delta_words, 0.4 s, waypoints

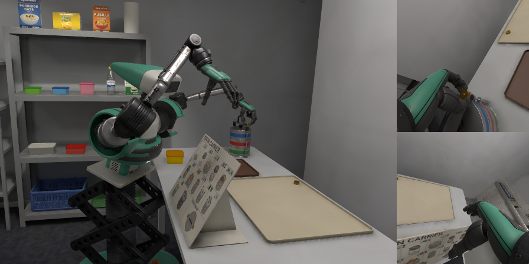R 79 142 1129, 0 100 0, 92 0 -39, 96, tips 15 -12 123, 21 106 124, 4 106 125, -13 107 122, -28 104 102. L 301 350 1901, 0 100 1, -96 -1 27, 20, tips 17 -31 124, 24 -65 125, 6 -66 125, -10 -40 61, -21 -40 56. Base. Camera 1312, 1 21 98, 100 -3 0

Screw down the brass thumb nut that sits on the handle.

R right 0 L right 1 up 1 ccw 1 open 4t500501500i500498500m500497500r500500502l500500501 B500500500
